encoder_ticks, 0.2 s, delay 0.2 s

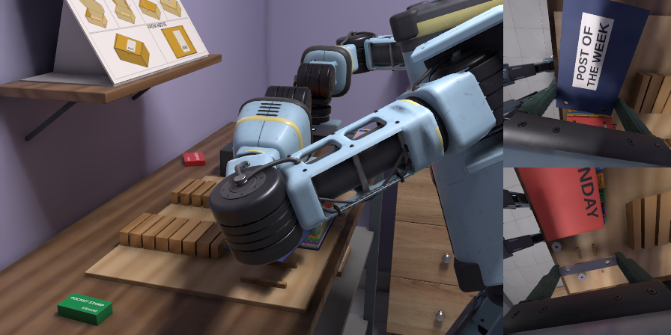R joints 100 41 -93 130 80 -87 -1, 345 -142 940, 1 0 -100, 100 0 1, 99. L joints 78 39 -70 133 73 -105 167, 327 142 941, 0 -1 -100, 98 -19 0, 104. Torso joints 468. Base. Camera 73 1080 1357, 31 -90 -31, -95 -32 0
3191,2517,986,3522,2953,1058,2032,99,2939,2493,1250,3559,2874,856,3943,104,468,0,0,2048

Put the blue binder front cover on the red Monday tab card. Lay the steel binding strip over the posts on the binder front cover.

3211,2517,1004,3525,2990,1042,2027,89,3011,2486,1214,3558,2928,873,3793,94,468,0,0,2048
